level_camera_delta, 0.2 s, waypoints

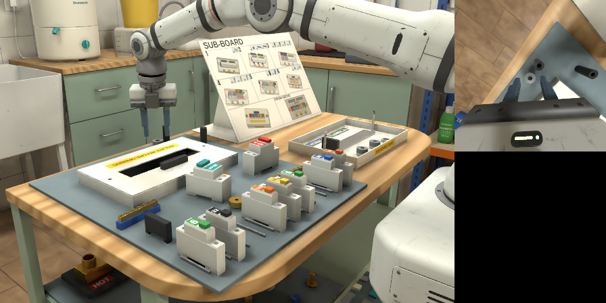R -185 321 1061, 0 99 10, 100 -1 4, 42. Base. Camera 373, 0 34 94, 100 1 0

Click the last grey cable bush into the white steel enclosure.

R500512499501501500500 B500500500
